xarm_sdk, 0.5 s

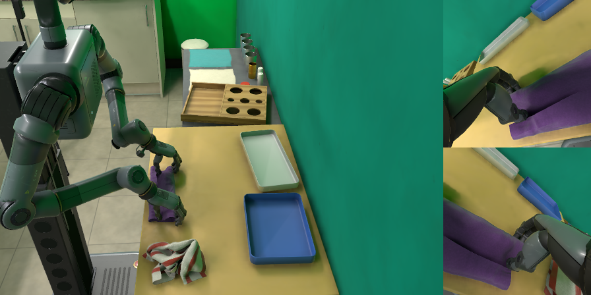R 338 -146 17, 0 0 -100, 100 -8 0, 44, tips 16 12 123, 26 73 125, 6 73 125, -15 74 121. L 325 106 16, -1 0 -100, -98 -19 1, 43, tips 16 -14 123, 26 -75 125, 6 -74 125, -15 -74 121. Base. Camera 425 -1170 1077, 7 80 -60, 100 -8 1
right.set_servo_cartesian([338.0, -145.8, 16.8, -179.9, 0.2, 85.4])
right.set_gripper_position(391)
right.move_thumb(16.3, 12.5, 123.3)
right.move_index(25.9, 73.4, 124.7)
right.move_middle(5.6, 73.0, 124.8)
right.move_ring(-15.0, 73.7, 120.9)
left.set_servo_cartesian([324.5, 106.4, 16.3, 179.6, 0.1, -79.1])
left.set_gripper_position(383)
left.move_thumb(16.2, -14.3, 123.4)
left.move_index(26.1, -74.6, 124.6)
left.move_middle(5.6, -73.6, 124.6)
left.move_ring(-15.0, -73.9, 121.2)
base.move(0.0, 0.0, 0.0)

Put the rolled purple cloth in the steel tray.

right.set_servo_cartesian([338.7, -146.5, 13.6, -180.3, 0.3, 85.4])
right.set_gripper_position(172)
right.move_thumb(17.1, 19.4, 123.4)
right.move_index(25.5, 63.8, 124.7)
right.move_middle(5.6, 63.4, 124.8)
right.move_ring(-14.6, 64.1, 120.9)
left.set_servo_cartesian([325.3, 107.2, 13.2, 179.7, 0.3, -79.1])
left.set_gripper_position(246)
left.move_thumb(16.4, -21.3, 123.4)
left.move_index(25.8, -66.7, 124.6)
left.move_middle(5.6, -64.0, 124.6)
left.move_ring(-14.6, -64.3, 121.2)
base.move(0.1, 0.0, 0.0)
